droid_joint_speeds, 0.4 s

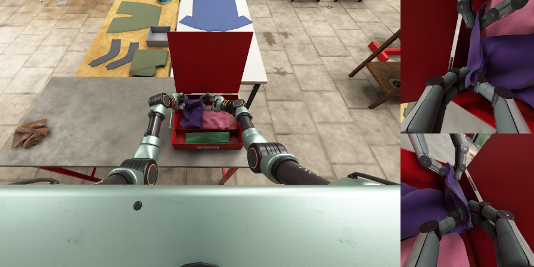R joints 30 -5 40 71 -46 -40, 674 -12 958, 54 74 -40, 79 -28 54, 0, tips 0 -7 143, 12 9 146, -12 8 145. L joints 21 -8 68 19 -50 -7, 672 90 960, 61 -37 -70, -78 -14 -61, 0, tips 0 9 147, 12 -4 147, -12 -3 147. Torso joints 896. Base. Head 0 63. Camera 118 0 1637, 45 0 -89, 0 -100 0

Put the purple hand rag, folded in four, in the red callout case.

[-0.14, 0.00, 0.24, -0.29, -0.18, 0.32, 1.00, 0.000, 0.000, 0.000, 0.000, 0.000, 0.000, 0.000, 0.000, 0.000, -0.07, -0.02, 0.11, -0.10, -0.28, 0.10, 1.00, 0.000, 0.000, 0.000, 0.000, 0.000, 0.000, 0.000, 0.000, 0.000, 0.000, 0.000, 0.000, 0.000, 0.00, 0.00]
